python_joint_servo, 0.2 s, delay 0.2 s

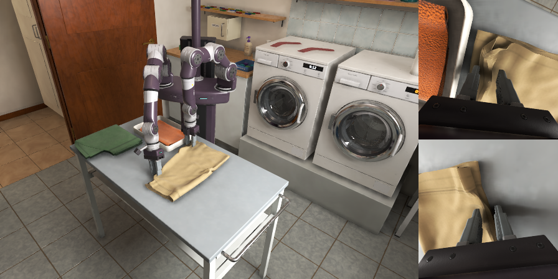R joints -6 46 55 46 25 15 -170, 569 -114 824, 31 14 -94, -41 -87 -27, 26. L joints -38 42 33 109 1 -3 9, 288 14 829, -1 1 -100, 45 89 0, 33. Torso joints 774. Base. Camera 1646 251 1727, -84 -8 -54, -11 99 2
right.servo_j([-0.099, 0.803, 0.960, 0.800, 0.430, 0.270, -2.967])
right.gripper.move(0.026)
left.servo_j([-0.655, 0.725, 0.574, 1.896, 0.018, -0.046, 0.165])
left.gripper.move(0.033)
torso.move(0.774)
base.move(0.000, 0.000, 0.000)

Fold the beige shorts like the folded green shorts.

right.servo_j([-0.073, 0.741, 1.066, 0.743, 0.430, 0.289, -2.989])
left.servo_j([-0.703, 0.736, 0.541, 1.907, 0.003, -0.033, 0.227])
left.gripper.move(0.012)
torso.move(0.771)
